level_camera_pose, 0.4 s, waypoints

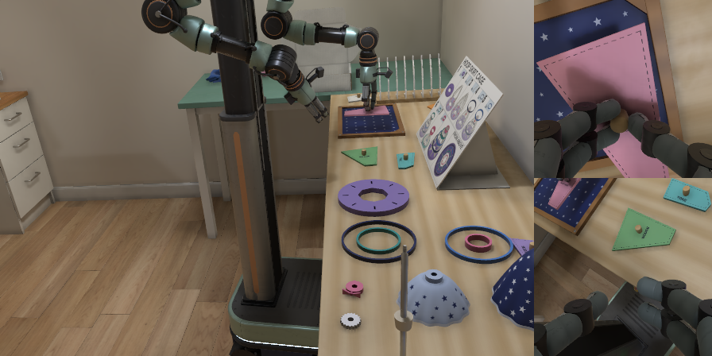R 95 485 1443, 38 77 52, 48 31 -82, 23, tips 0 -21 146, 12 19 147, -12 19 147. L 303 593 1781, -1 100 1, -42 1 -91, 5, tips 0 12 145, 12 -10 147, -12 -10 147. Base. Camera 1469, -4 43 90, 100 10 0
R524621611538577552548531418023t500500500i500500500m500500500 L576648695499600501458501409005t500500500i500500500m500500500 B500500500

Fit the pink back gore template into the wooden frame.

R524621610538576552548531418023i500501500m500501500 L573660692498600502462501408000t500496498i500503499m500502499
